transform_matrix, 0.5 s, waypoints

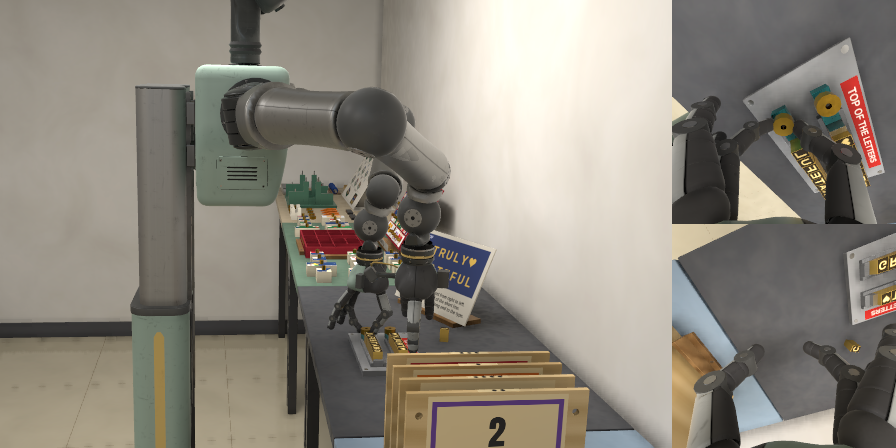R 363 -300 130, 2 5 -100, 26 96 5, 45, tips 0 -32 145, 23 103 129, 0 30 147, -23 101 131. L 327 33 42, -1 0 -100, 83 -56 -1, 18, tips 0 18 144, 23 -77 145, 0 -17 146, -23 -78 145. Base. Camera 52 -1687 611, 11 98 -19, 99 -11 2
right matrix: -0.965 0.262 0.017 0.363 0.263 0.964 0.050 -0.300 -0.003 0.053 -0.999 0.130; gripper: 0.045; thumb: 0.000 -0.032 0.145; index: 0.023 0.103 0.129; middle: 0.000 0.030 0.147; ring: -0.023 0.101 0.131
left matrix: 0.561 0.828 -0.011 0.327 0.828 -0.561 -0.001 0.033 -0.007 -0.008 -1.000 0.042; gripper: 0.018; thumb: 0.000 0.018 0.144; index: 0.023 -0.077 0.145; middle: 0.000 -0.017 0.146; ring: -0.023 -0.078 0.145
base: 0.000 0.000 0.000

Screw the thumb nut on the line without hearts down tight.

right matrix: -0.965 0.262 0.017 0.363 0.263 0.963 0.050 -0.300 -0.003 0.053 -0.999 0.130; index: 0.023 0.104 0.129; ring: -0.023 0.104 0.128
left matrix: 0.615 0.789 -0.009 0.327 0.789 -0.615 -0.004 0.033 -0.008 -0.005 -1.000 0.043; gripper: 0.003; thumb: 0.000 -0.006 0.133; middle: 0.000 0.018 0.126
